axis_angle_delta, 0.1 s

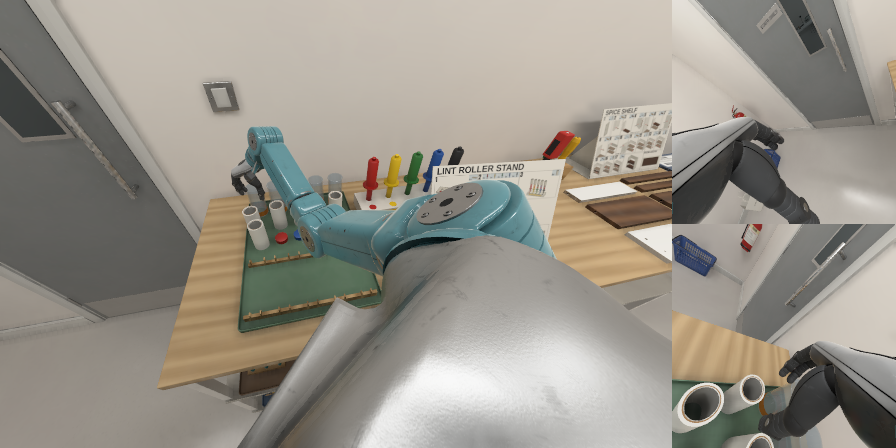R 611 -412 169, 1 -5 -100, 99 13 0, 60, tips 15 9 124, 22 84 126, 4 85 125. L 458 334 529, 0 0 -100, -100 0 0, 96, tips 15 12 123, 21 -106 124, 4 -106 125. Base. Head -58 46. Camera 78 -68 617, 37 -59 -72, -85 -53 0

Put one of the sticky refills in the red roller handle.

right position: 1.2 1.9 -2.0; rotation: 0.96 0.13 -0.26 3.0; gripper: 6.1; thumb: 0.0 0.0 0.0; index: 0.0 0.0 0.0; middle: 0.0 0.0 0.0
left position: 0.0 0.0 0.0
base: 0.0 0.0 0.0
